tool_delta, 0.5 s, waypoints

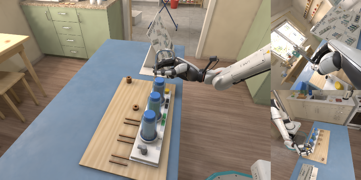R 99 453 654, -98 11 -18, -18 -1 98, 6, tips 21 54 176, 33 82 178, 9 82 178, -14 61 80, -31 59 72. Base. Camera 606, -1 66 75, 100 2 0

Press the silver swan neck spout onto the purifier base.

R499488500500499499494t502521493i498490496m499488495r500500500l501500500 B500501500
